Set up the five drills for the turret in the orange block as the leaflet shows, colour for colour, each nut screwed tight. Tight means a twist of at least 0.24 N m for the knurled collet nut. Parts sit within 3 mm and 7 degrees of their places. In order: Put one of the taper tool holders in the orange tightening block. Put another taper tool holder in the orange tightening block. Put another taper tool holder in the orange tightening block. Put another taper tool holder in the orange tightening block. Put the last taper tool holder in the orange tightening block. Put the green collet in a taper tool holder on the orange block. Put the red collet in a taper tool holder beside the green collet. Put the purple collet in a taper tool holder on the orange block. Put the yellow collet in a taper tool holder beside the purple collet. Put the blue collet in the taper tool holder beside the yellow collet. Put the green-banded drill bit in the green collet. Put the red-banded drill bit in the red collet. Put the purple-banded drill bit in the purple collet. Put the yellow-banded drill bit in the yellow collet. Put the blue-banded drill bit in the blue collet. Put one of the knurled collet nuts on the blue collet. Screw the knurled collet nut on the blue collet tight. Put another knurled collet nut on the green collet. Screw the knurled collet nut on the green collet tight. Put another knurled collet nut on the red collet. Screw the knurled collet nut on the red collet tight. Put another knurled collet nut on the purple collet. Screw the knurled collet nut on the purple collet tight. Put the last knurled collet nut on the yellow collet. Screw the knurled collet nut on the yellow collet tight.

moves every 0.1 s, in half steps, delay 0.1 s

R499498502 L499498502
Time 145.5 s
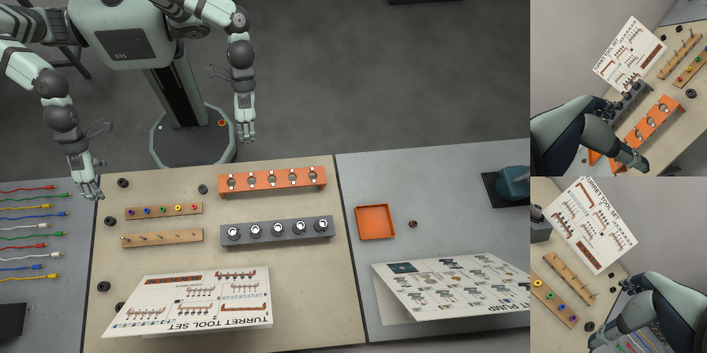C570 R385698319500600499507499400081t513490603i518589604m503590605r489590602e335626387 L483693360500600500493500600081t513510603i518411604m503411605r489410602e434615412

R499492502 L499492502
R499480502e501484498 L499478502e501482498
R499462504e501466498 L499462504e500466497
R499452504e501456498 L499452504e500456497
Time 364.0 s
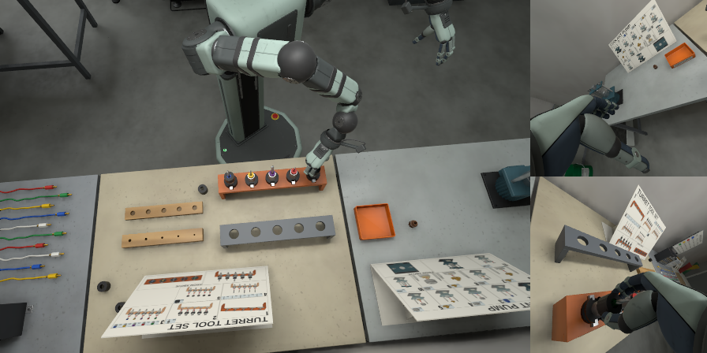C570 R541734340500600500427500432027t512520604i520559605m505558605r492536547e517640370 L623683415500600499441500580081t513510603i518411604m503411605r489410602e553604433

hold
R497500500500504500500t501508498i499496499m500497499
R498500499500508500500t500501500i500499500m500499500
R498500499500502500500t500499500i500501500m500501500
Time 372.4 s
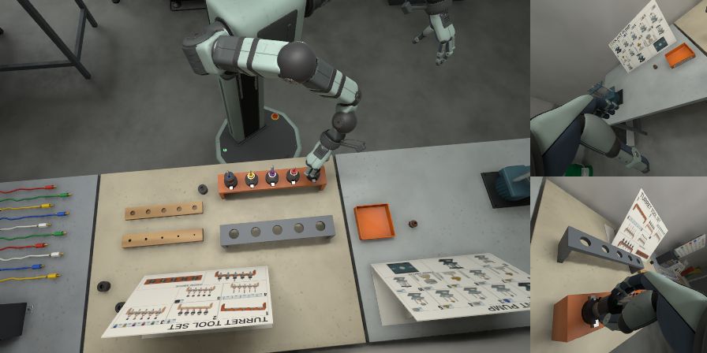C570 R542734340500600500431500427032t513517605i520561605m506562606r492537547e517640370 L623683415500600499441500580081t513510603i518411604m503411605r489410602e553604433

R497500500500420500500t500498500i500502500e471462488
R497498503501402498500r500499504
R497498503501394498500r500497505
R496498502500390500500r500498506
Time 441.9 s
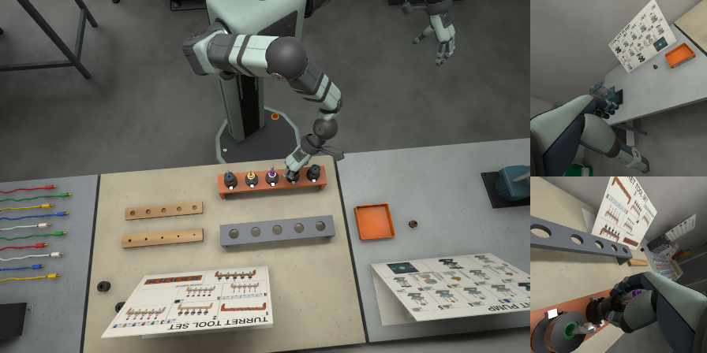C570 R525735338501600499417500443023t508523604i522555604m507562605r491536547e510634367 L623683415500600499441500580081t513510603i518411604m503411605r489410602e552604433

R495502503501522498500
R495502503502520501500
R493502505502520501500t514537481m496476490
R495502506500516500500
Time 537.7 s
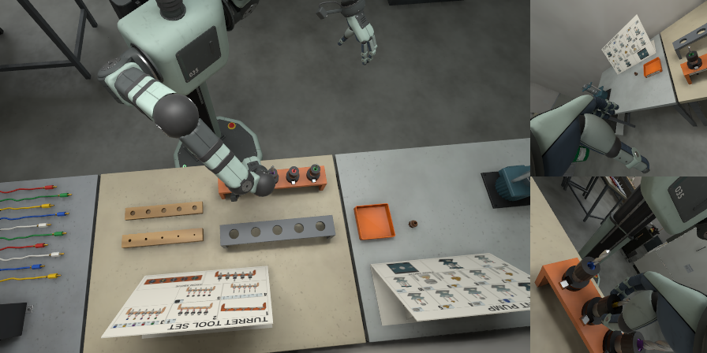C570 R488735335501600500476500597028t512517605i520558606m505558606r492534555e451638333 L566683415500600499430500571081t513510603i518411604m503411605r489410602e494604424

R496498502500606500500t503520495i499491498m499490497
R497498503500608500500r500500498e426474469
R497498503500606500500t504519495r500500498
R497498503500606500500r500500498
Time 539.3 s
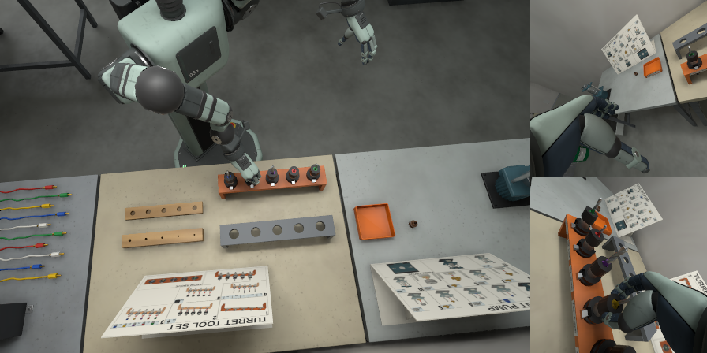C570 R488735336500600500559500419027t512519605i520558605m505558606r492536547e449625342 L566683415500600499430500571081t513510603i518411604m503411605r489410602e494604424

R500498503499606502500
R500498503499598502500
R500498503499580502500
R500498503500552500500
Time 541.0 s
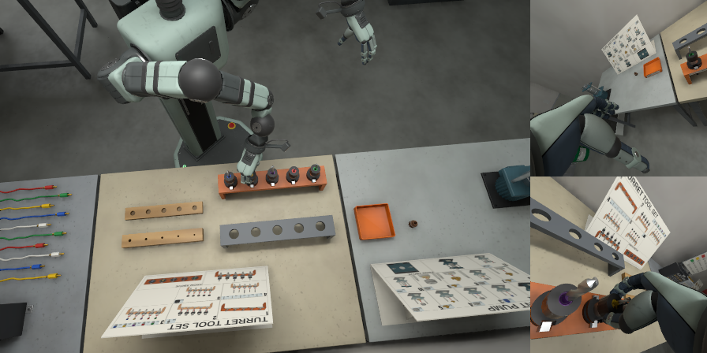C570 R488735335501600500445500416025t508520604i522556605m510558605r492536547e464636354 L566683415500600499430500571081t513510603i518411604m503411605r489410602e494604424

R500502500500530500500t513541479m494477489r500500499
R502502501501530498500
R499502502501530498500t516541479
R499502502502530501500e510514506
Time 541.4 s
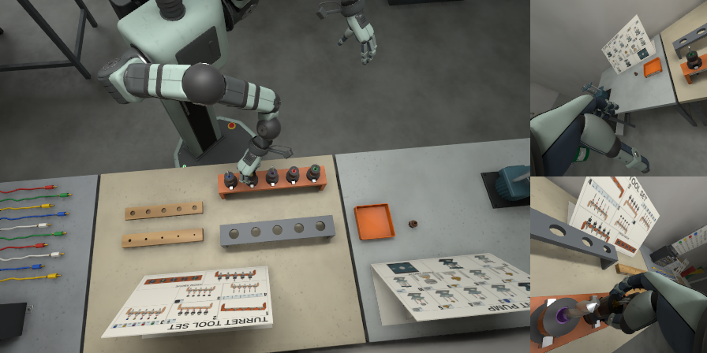C570 R488735335501600500429500430024t506520604i522556605m511558605r492536547e466639354 L566683415500600499430500571081t513510603i518411604m503411605r489410602e494604424

R500502500502530501500t518541478m494476488
R500502500500530500500
R499502502500530500500
R497502500500530500500t514540479m501478490e506510505
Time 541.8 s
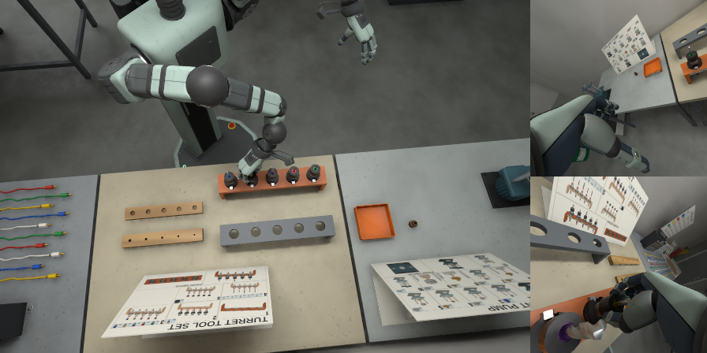C570 R488735335500600500416500445023t514521604i522556605m502558605r492536546e467641354 L566683415500600499430500571081t513510603i518411604m503411605r489410602e494604424

R496502502501524498500
R496500502501516498500t509539479m504480491
R496500502500514500500
R497500500500498500500
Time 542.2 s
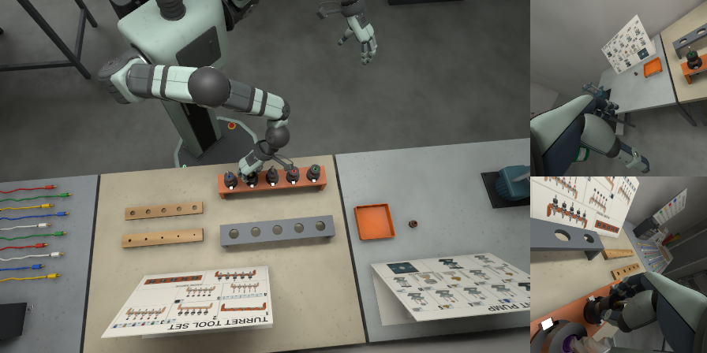C570 R488735335500600500410500457024t515521604i522556605m503558605r492536546e468642354 L566683415500600499430500571081t513510603i518411604m503411605r489410602e494604424

Rt508539480m500478490
hold
Rt506539480i494478491
hold
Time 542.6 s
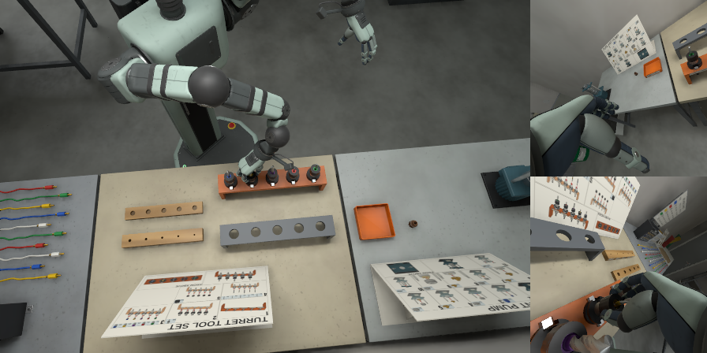C570 R488735335500600500411500455023t515521604i522557605m498556605r492536546e468642355 L567683415500600499430500571081t513510603i518411604m503411605r489410602e494604424

Rt505526491i498486496m505488495
Rt502505499i502496499m502498499
Rt501500500i502500500m501500500
Rt501500500i501500500m499500500
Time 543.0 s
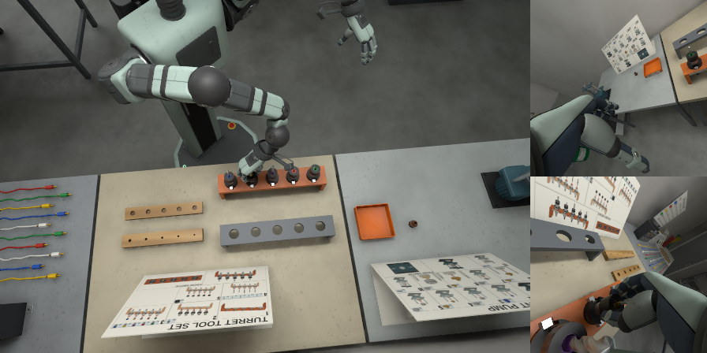C570 R488735335500600500411500455025t514519605i521558605m499557605r492536546e468642355 L566683415500600499430500571081t513510603i518411604m503411605r489410602e494604424

R497500500t501500500i501500500m499500500
Rt501500500i501501500m499501500
Rt501497500i500504500m500504500r500500501
Rt500493500i499508500m502508500r500499504
Rt499491500i498510500m503510500r500499505
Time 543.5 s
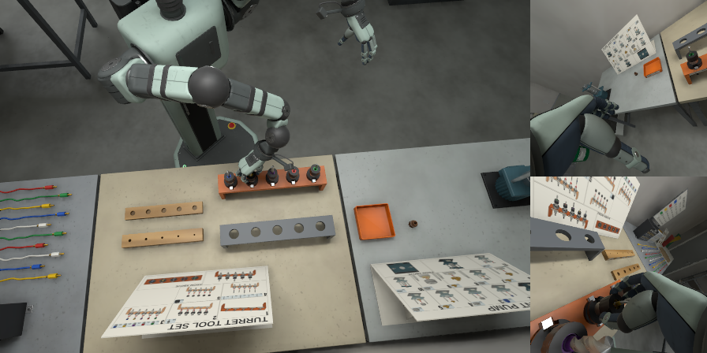C570 R488735335500600500410500456031t514517605i522561606m498561605r492536547e468642355 L566683415500600499430500571081t513510603i518411604m503411605r489410602e494604424

Ri499507500m505508500r500499505
Rt499497500i499503500m504504500r500499505
Rm504500500
hold
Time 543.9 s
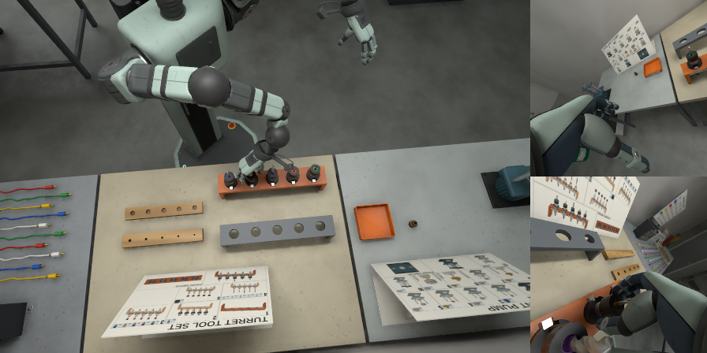C570 R488735335500600500410500456047t513509605i520569606m503570606r492534554e468642355 L566683415500600499430500571081t513510603i518411604m503411605r489410602e494604424

Rt499501500r500500501
hold
hold
R497478500500474500500
R497454500500446500500
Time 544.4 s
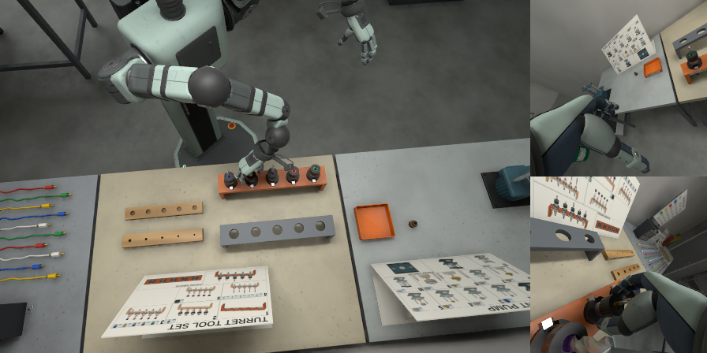C570 R488735335500600500411500454046t512510605i520569606m505569606r492534555e468642355 L566683415500600499430500571081t513510603i518411604m503411605r489410602e494604424

R494438500498430499500
R495438503498424499500
R496442502500420500500
R496450499500416500500
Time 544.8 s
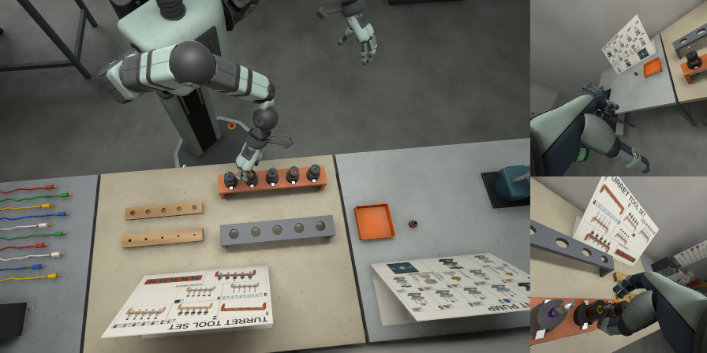C570 R488723335501600499445500416046t512510605i520569606m505569606r492534555e461628358 L566683416500600499430500571081t513510603i518411604m503411605r489410602e494604424

R497454497500414500500
R497452500500412500500
R497440500500416500500
R496430502500426500500
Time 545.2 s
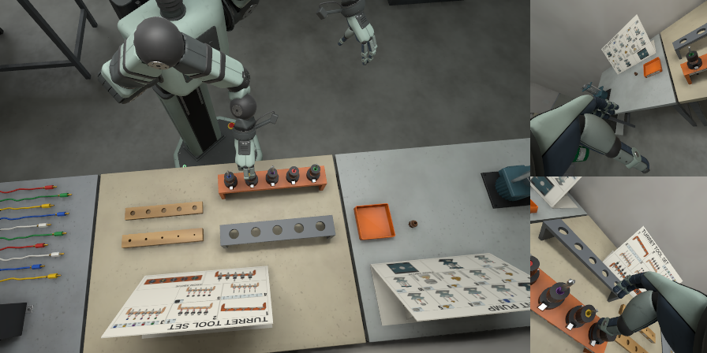C570 R488713335501600499505499400046t512510605i520569606m505569606r492534555e448614359 L567683415500600499430500572081t513510603i518411604m503411605r489410602e494604424

R496434502500450500500
R497448500500476500500
R498470499
hold
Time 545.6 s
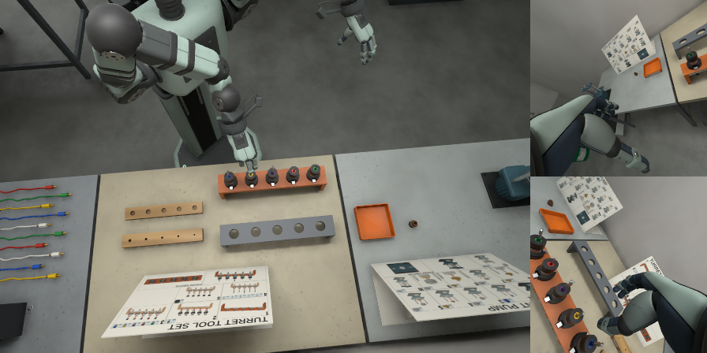C570 R488700335501600499535499406046t512510605i520569606m505569606r492534555e432605357 L566682415500600499430500571081t513510603i518411604m503411605r489410602e494604424

hold
hold
hold
hold
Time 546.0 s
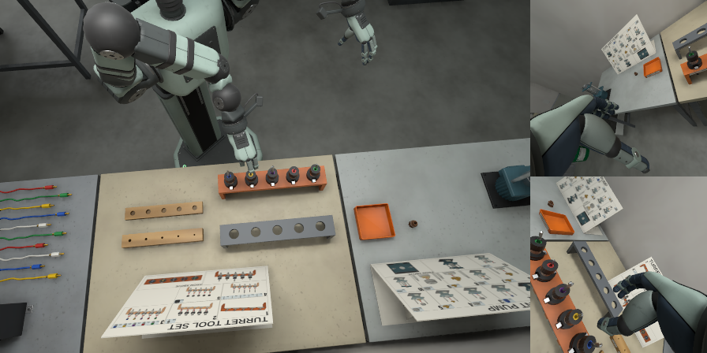C570 R488700335501600499535499406046t512510605i520569606m505569606r492534555e431604357 L566683415500600499430500571081t513510603i518411604m503411605r489410602e494604424

hold
hold
hold
hold
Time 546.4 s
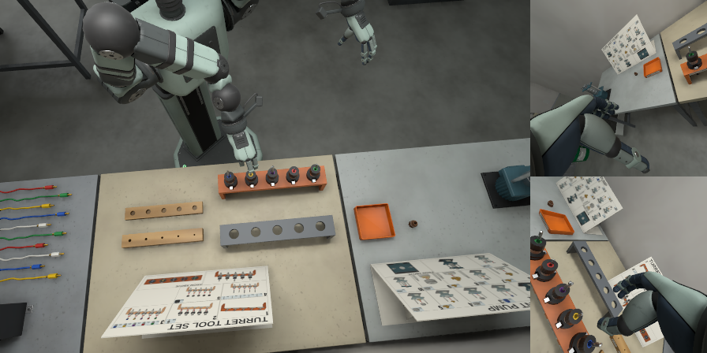C570 R488700335501600499535499406046t512510605i520569606m505569606r492534555e431604357 L566683415500600499430500571081t513510603i518411604m503411605r489410602e494604424

hold
hold
hold
hold
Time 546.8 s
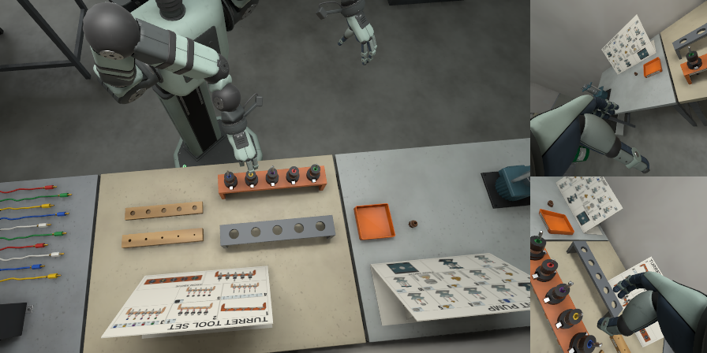C570 R488700335501600499535499406046t512510605i520569606m505569606r492534555e431605357 L566683415500600499430500571081t513510603i518411604m503411605r489410602e494604424

done
